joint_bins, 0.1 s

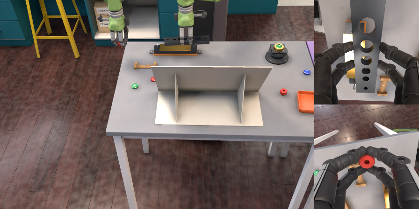R joints 14 -20 83 49 120 147 -74, 474 -298 961, 0 0 -100, -100 0 0, 0, tips 19 -7 145, 18 7 145, -18 7 146, -18 -7 146. L joints -33 -22 75 65 104 165 -32, 399 -7 959, 0 1 -100, 98 18 0, 37, tips 18 26 146, 18 -27 146, -18 -27 146, -18 26 146. Torso joints 745. Base. Camera 1777 244 1961, -67 -20 -71, -23 97 -6

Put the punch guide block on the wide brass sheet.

128 128 128 128 128 128 128 0 128 128 128 128 128 128 128 128 128 128 128 128 119 136 117 131 129 126 137 45 128 128 128 128 128 128 128 128 128 128 128 128 128 128 128 128
